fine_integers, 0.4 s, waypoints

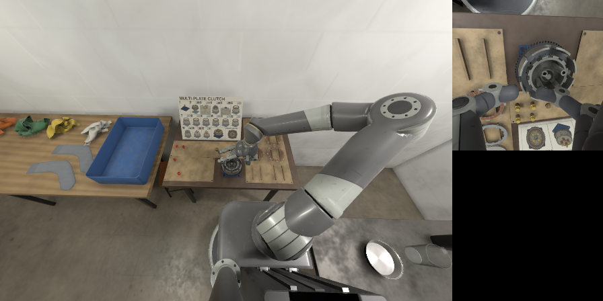R 439 87 115, 1 15 -99, 4 99 15, 25, tips 0 -25 158, 30 124 157, 0 23 160, -30 121 160. Camera 10 158 874, 55 1 -84, 3 -100 0
43884,8675,11529,635,31285,2422,2462,0,-2534,15791,3034,12441,15709,0,2259,15986,-3035,12142,15996

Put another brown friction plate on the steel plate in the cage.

46189,4704,12116,9502,29651,1409,2421,0,-2504,15790,3034,12439,15715,0,2312,15990,-3034,12567,15585
